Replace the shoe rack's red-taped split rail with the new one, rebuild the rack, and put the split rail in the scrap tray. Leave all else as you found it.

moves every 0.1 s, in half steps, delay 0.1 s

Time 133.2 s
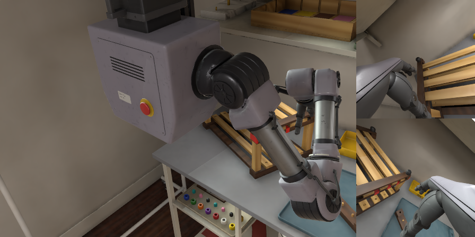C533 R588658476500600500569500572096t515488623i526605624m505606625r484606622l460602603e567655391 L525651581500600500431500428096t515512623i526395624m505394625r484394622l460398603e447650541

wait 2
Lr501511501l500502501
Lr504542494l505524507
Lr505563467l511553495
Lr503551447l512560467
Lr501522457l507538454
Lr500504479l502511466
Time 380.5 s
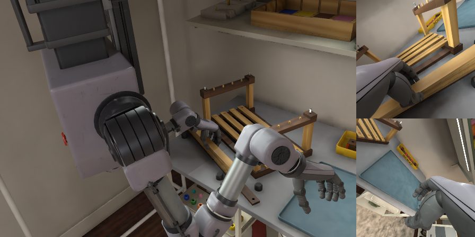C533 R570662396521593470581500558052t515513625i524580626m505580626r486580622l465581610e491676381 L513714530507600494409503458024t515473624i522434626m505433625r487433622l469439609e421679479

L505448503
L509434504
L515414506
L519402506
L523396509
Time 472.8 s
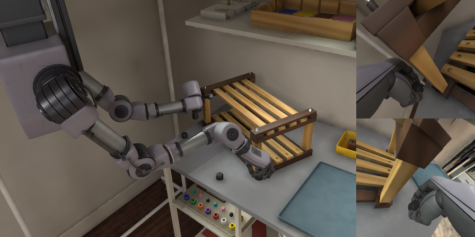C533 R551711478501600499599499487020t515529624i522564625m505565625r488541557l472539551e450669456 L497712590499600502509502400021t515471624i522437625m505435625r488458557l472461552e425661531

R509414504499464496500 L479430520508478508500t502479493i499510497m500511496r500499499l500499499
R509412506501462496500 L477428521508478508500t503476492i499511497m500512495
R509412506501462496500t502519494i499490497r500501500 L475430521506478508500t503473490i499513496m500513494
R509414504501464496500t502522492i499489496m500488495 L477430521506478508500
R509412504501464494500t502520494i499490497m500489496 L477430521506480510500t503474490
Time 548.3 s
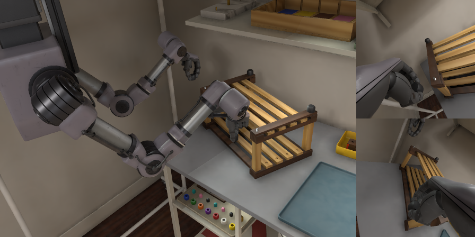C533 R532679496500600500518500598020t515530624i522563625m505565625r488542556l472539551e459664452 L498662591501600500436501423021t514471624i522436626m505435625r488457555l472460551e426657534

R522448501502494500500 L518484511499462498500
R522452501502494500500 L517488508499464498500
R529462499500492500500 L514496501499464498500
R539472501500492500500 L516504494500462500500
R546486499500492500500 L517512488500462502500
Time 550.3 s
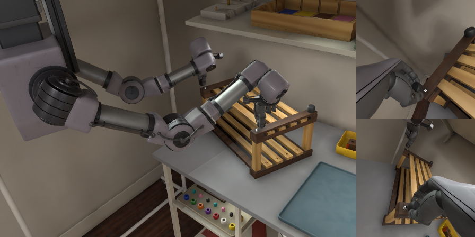C533 R555668497500600500502500600020t515530624i522563625m505565625r488542556l472539551e484641453 L509668587500600501512501401021t516471624i522436626m505435625r488457555l472460551e440642531

R488506499 L508506502
R484508498 L512508501
R486508499 L510510500
R490510498 L506512501
R496512499 L502512500
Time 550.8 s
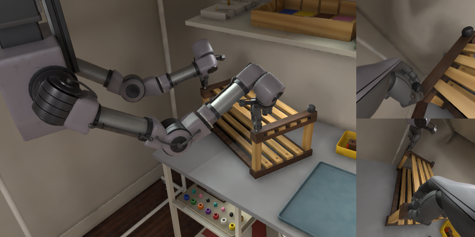C533 R552670496500600500502500600020t515530624i522563625m505565625r488542556l472539551e481644452 L511670587500600501512501401021t516471624i522436626m505435625r488457555l472460551e440641532

R500512500 L502512500
R500510500 L500510500
R500508500 L500508500t503473490
R500504500
hold
hold
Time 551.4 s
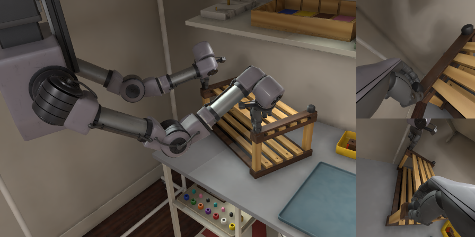C533 R552672496500600500501500600020t515529624i522563625m505565625r488542556l472539551e480645451 L511672587500600501512501401021t516471624i522436626m505435625r488457555l472460551e440641532

R498504500500532500500t502524491i499489496m500486495r500501499l500501499 L499504498498532500500t502475491i499516494m500512495
R500504502500568500500t502522492i499490497m500487495 L497504497498568500500t502477492i499515495m500511496
R498504501500592502500t502521493i499491497m500488496 L495504497500592500500t502478493i499514496m500510496
R500502500500606502500t503520494i500492498 L497504497502606500500t502479494
R498502500498614500500m500489496 L497504497502614500500i499513496m500509497
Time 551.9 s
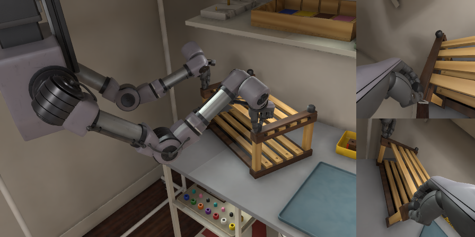C533 R552672497499600501550500587020t514529624i522563625m505565625r488543556l472540550e473653453 L511672587501600500463500407021t515472624i522436626m505435625r488457555l472460551e434649530

R498502501498614500500t503519494i500493498 L494504499502616500500t502480494
R500502502498614500500 L494502499500616500500m500508497
R500502500498614500500t502518494 L496502499500614500500
R500502502498614501500 L496502499500614500500
R500502502498612501500 L496502501500612500500t501481494i499512496
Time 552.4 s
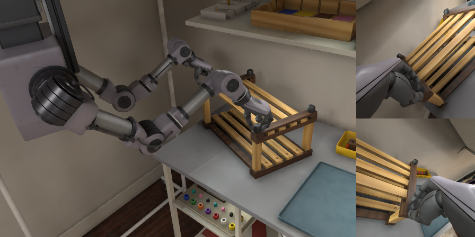C533 R552672497500600501600500500020t515529624i522564625m505565625r488543556l472540550e458656469 L511672587500600501401500486021t515472624i522436626m505435625r488457555l472460551e426656541

R500500500498598500500 L496502501500600500500
R500500500498584500500t501513496i500494498m500492497 L498502501498584500500t501485496i499509497m500506498
R498500500498552500500t500504499i500498499m500497499 L498502500498552500500t500495499i500503499m500502499
R498500500500522500500t500499500i500501500m500501500 L498500501500522500500t501500500i500499500m500499500
L498502500500508502500t500501500
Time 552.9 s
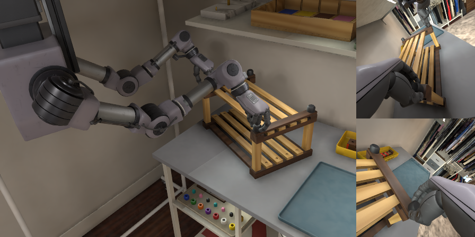C533 R553672497501600500576500435022t515528624i522565625m505566626r488543556l472540550e463645478 L510672587501600501416500554023t515473624i522435626m505435625r488457555l472460551e428648559

R498500500500496502500i500501500 L498502500498496501500m500499500
R498500500500464502500t500499500m500501500 L498500500500464500500t500501500i500499500
R498502500500430500500t500497500i500503500m500503500 L500502498500430500500t500503500i500497500m500497500
R497502497500404500500t500495500i500504500m500504500 L501502496500406500500t500505500i501493500m500495500r500501503l500501502
R499500498500392500500t500496500i500504500 L502500499500392498500t500503500i500495500r500503506l500502505
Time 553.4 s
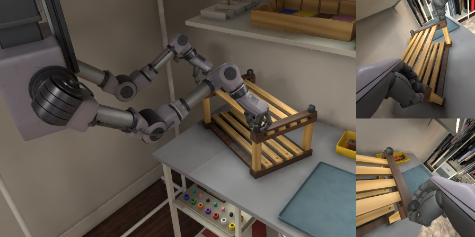C533 R552672497500600500593501463028t515526624i522568625m505569626r488543556l472540550e460649476 L510672587500600500403500524029t515476625i522432626m505432625r488457555l472460551e426651555

R499498498500388500500t500498500 L502498499500386498500t500501500m500498500r500502507l501502506
R499498498500386498500i500501500r500499503l500499503 L503500497500386500500t500499500i500500499r500502506l500501505
R500498500502386499500r500497506l500499504 L504498499500386500500r500500505l500500504
R500500498502386500500r500498507l500499504 L504500499502386500500i500501500r500500503
R500498498500386500500m500499499r500499506l500499505 L504500501502386500500
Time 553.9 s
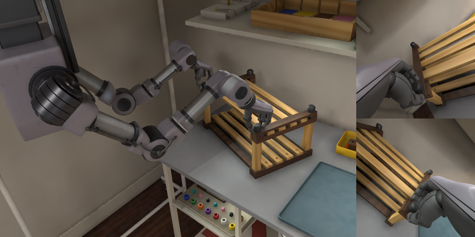C533 R552672497500600500579500561034t515523624i523571625m505571626r489541560l472539553e462657463 L510672587501600499430500429034t515477625i523429625m505429625r489460565l473462559e428655534

R500498498502390500500t500501500i500499500m500497499r500500505l500498506 L504498501502390500500t500498500m500502500r500500501
R500498498501402502500t500505500i500496500m500494500 L503496503502402500500t500495500i500504500m500505500
R501498496501416502500t500508500i499492500 L502498500502416500500t500495500i499506500m500505500
R500500498501450502500t500504500i500496500m500495500 L500498502501450502500t500495500i499506500m500505500
R500500498501478502500t500499500i500496500m500499500 L500500502500478502500t500495500i499506500m500501500
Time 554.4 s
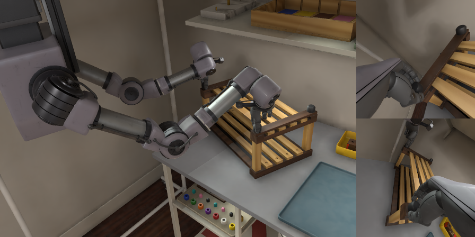C533 R552672496501600500503500600024t515527624i522566625m505567626r489540566l473537560e479647452 L511672587501600501510500401025t515473625i522433626m505432626r489460566l473462559e439643531

Rt500502499i500499500m500497499 Lt500496499i500502499m500502499
R500500500500506500500t501510498i500496499m500495498r500500498l500501498 L500500500500504500500t501489497i500505498m500505498r500500498l500500499
R498502500498536500500t501517496i500494498m500492497r500500497l500500497 L499502498500536500500t502482494i499508497m500509496r500500497l500500497
R498502501498570500500i499493498m500492497 L499500498500570500500t502481494i499509497m500509496
R498502501500596500500t501516496i499493498m500490497r500500497l500500498 L497500497500596500500m500510496r500500497
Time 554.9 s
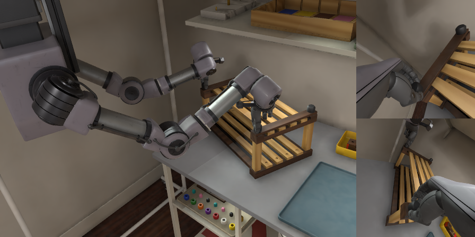C533 R552672496500600500516500599021t515529624i522564625m505566626r489540564l473538558e479647452 L511672587500600500498500400021t516470624i522436625m505434625r489460564l473462557e439643531

R500500502500608500500t502517495i499492498m500489496r500500497l500500498 L498500500502608500500i499509498m500510497r500500497l500500498
R500500502500612500500l500500498 L498500500502612500500l500500498
R500500502500614500500r500500497l500500498 L496500501500614500500r500500497l500500498
R502500500498614500500t503517495l500500498 L496500501500614500500l500499498
R501502502498614500500 L498500501500614500500
